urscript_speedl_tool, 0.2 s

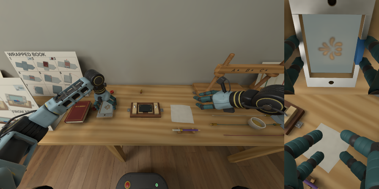R 288 355 308, -35 71 62, 87 -1 50, 24, tips 19 -20 131, 19 20 131, -19 20 131, -19 -20 131. L -227 490 370, 0 100 0, 100 0 5, 85, tips 19 50 131, 19 -51 132, -19 -51 132, -19 50 132. Base. Head 0 46. Camera 1336, 0 72 69, 100 0 0

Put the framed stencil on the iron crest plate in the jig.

speedl(in_tool([0.000, 0.000, 0.000, 0.00, 0.00, 0.00]), a=5) # right
rq_move(201) # right
set_thumb([0.000, 0.000, 0.000]) # right
set_index([0.000, 0.000, 0.000]) # right
set_middle([0.000, 0.000, 0.000]) # right
set_ring([0.000, 0.000, 0.000]) # right
speedl(in_tool([0.002, -0.004, -0.146, 0.00, 0.00, 0.00]), a=5) # left
rq_move(95) # left
set_thumb([0.000, 0.000, 0.000]) # left
set_index([0.000, 0.000, 0.000]) # left
set_middle([0.000, 0.000, 0.000]) # left
set_ring([0.000, 0.000, 0.000]) # left
set_base([0.000, 0.000, 0.00])
set_head([0.00, 0.00])
